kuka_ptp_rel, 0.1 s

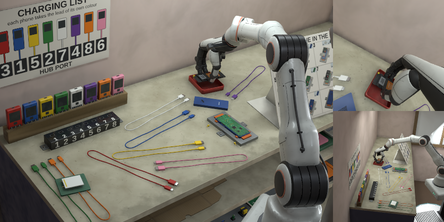R joints 49 41 72 12 37 -42, 618 -549 49, 2 -1 -100, 86 -52 2, 42, tips 21 34 177, 34 97 179, 10 97 178, -14 61 79, -31 60 72. Torso joints 422. Camera -144 1156 1139, 39 -72 -57, -85 -52 8

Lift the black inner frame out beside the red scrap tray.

PTP_REL {A1 -0.18, A2 0.15, A3 0.47, A4 0.40, A5 -0.75, A6 0.05}
GRIP(27.0)
